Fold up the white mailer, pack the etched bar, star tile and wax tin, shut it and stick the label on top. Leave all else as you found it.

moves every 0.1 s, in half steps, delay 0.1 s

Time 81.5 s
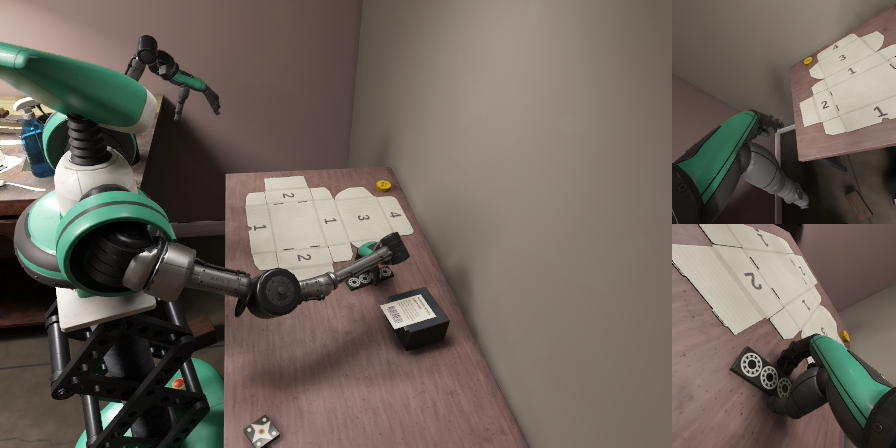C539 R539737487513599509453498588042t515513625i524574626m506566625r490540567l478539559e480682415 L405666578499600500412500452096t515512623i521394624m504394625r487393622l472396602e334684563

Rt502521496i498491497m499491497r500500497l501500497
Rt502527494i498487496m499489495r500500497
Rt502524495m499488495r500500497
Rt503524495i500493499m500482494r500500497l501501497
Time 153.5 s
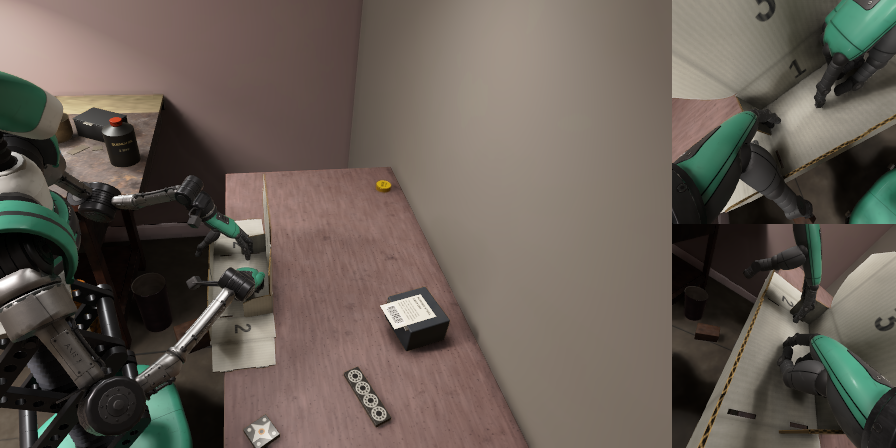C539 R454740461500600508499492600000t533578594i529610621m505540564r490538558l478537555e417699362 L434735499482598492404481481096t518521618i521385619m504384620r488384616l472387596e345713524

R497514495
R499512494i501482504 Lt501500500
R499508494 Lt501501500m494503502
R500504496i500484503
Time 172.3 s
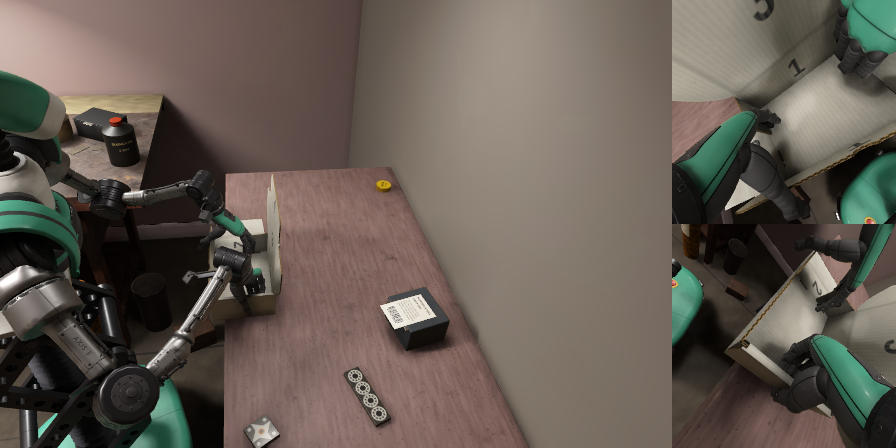C539 R459735450524595480481525595025t515527624i521567624m504567624r488565622l473567610e424692362 L436732500471595490407469480096t515521618i521385619m504384620r488384616l472387596e352710524

R500506496505500502500t501527490i500489497m500495499 Lm496500500
R500506496513500502500
R500504496518500504500t502527489i499489497m500494499
R502504495522498504500t502529489i499486497m501492499r500498500l500498499 Lr507502500
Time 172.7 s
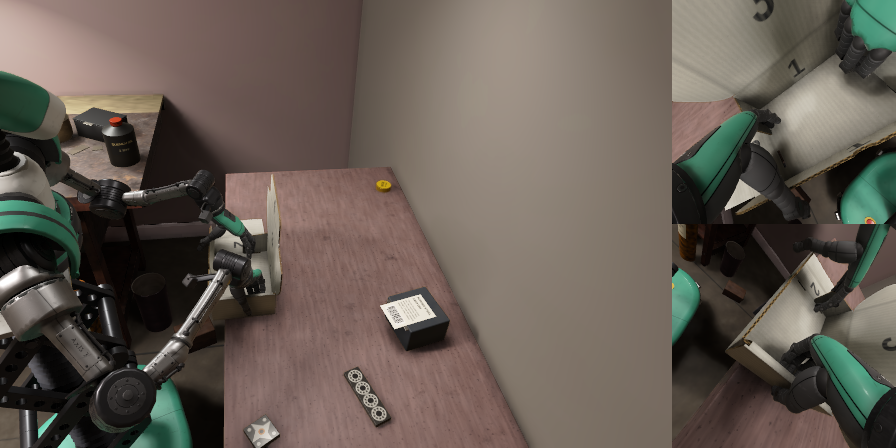C539 R459735450524596484481520596023t515529624i521567624m504567624r488565622l473567610e423691359 L436732499471595490407469480096t515521618i521385619m504384620r488385617l472387596e352710524

R502504495525498505500 Lm496500499
R502502495525500505500t503527489i500484495m500491497r500494498l500498500
R502502495525502505500t503526489i500483494m500490496r500493497l500498500 Lm496501500
R501502497524500503500i499483494m500489496r501492497l500497500
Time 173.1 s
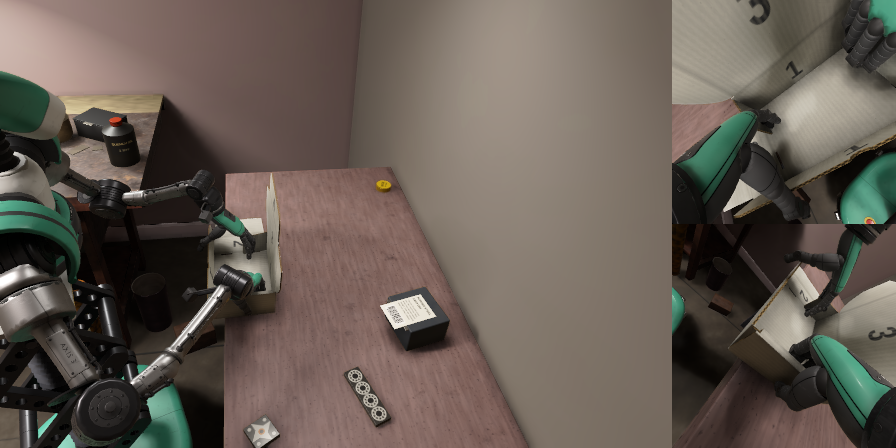C539 R459735449521598501480504598011t514538622i521564624m504564625r488564622l472565609e418689353 L436732499471595490407469480096t515521618i521385619m504384620r488385616l472387596e352710524

R501500497520500503500t503519492
R502500499513500502500t504521491i499485495m501491497l500498500 Lr508501500
Rt504523490i500484494m501490496r500493498
R502500499502502499500t504524488i500483493m500489495l501497500 Lm497500500
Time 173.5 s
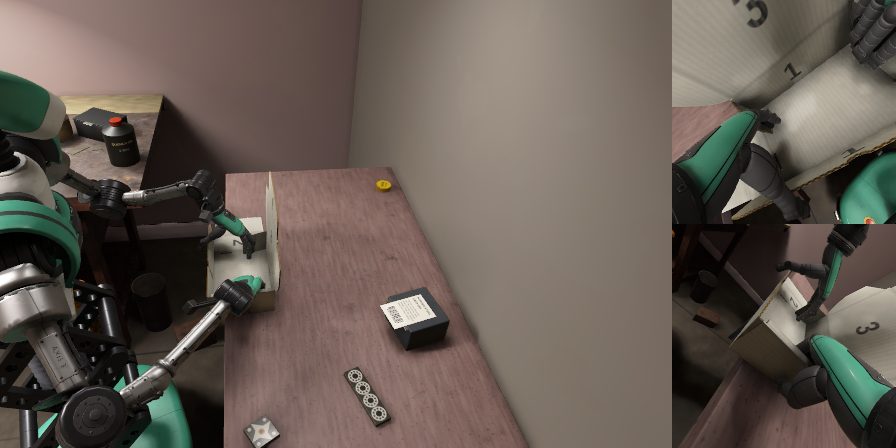C539 R459735449518597514479490597004t514542621i520560624m504561624r488562621l472564609e415688349 L436732500471595490407469480096t515521618i521385619m504384620r488385616l472387596e352710524

Rt505526488i499482493m500488495
Rt505527487r501492497
Rt505527486i498482492l500496499
R501500502498500501500 Lr508501500
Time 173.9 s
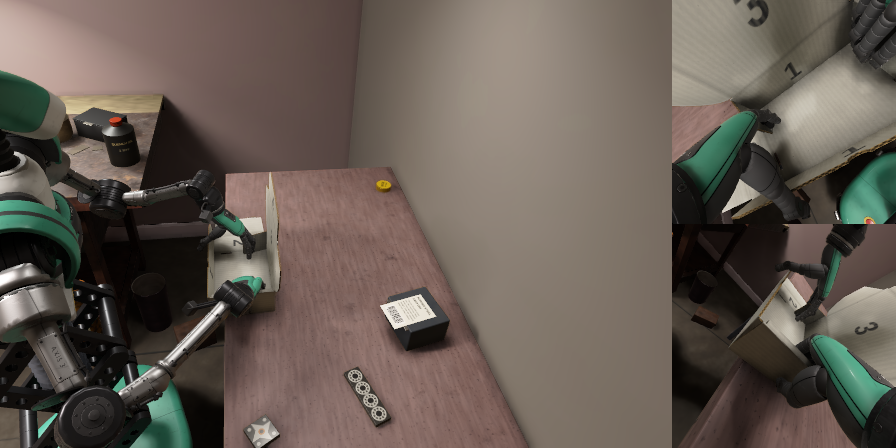C539 R459735449518597514480490597003t514542621i522559624m504560625r487561621l473563610e415688348 L436732500471595490407469480096t515521618i521385619m504384620r488385617l472387596e352710524

R501500502495500498500 Lm497501500
R500500504489502497500
R498500505485502497500 Lr508500499
R498500505480502497500
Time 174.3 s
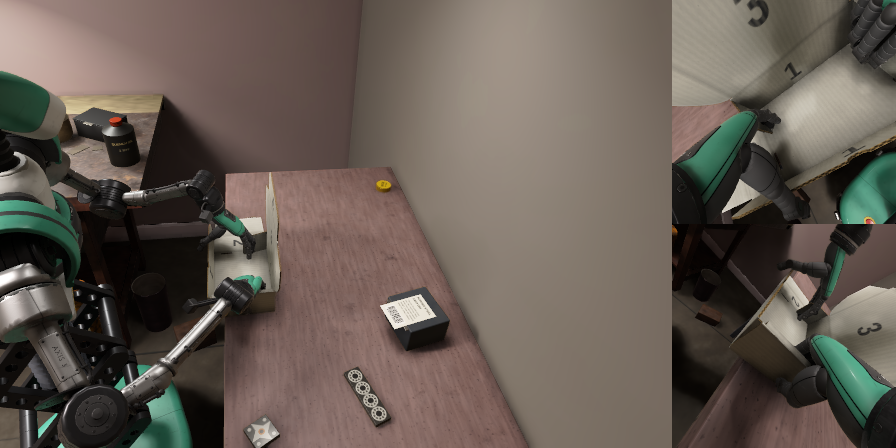C539 R459735449519598510479494598003t514541622i521559624m504560625r488561621l472562609e416688350 L436732500471595490407469480096t515521618i521385619m504385620r488384617l472387596e352710524

R499502507478500496500 Lm497500501
R499502507478500496500
R497502506478500496500
R497502506478500496500
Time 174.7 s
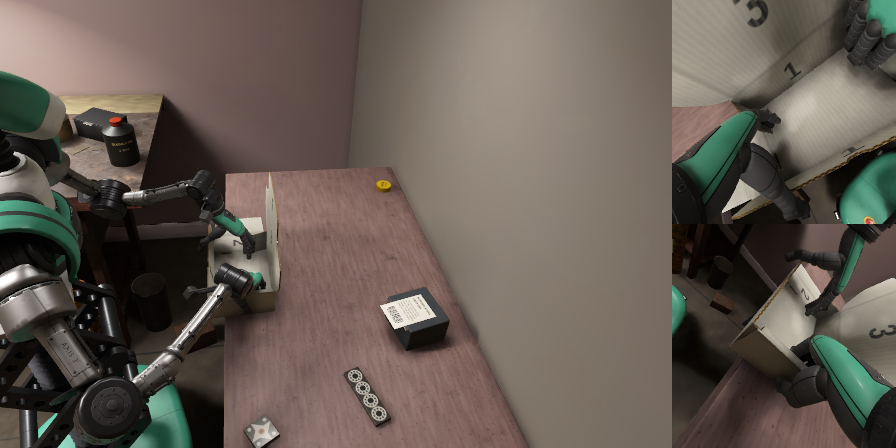C539 R459735450522598495480509597004t515540622i521559624m504559624r488559621l473559609e420690355 L436732500470595490407469480096t515521618i521385619m504384620r488384616l472387596e352710524

R497504506478500496500
R498504505480500497500t505530485m500490495r500496499l500499500
R497504504487500498500 Lm496502500
hold
